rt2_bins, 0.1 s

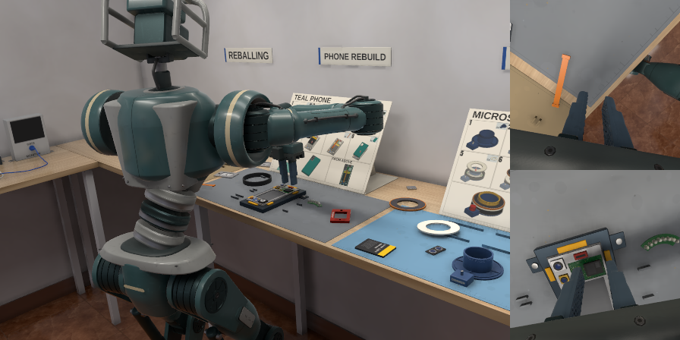R 381 -154 876, -2 -7 -100, -37 -93 7, 29. L 330 163 905, 0 0 -100, -99 -13 0, 20. Base. Camera -909 -778 1380, 82 48 -31, 48 -88 -8

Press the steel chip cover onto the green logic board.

0 130 118 135 128 126 98 165 128 128 128 128 128 128 209 128 128 128
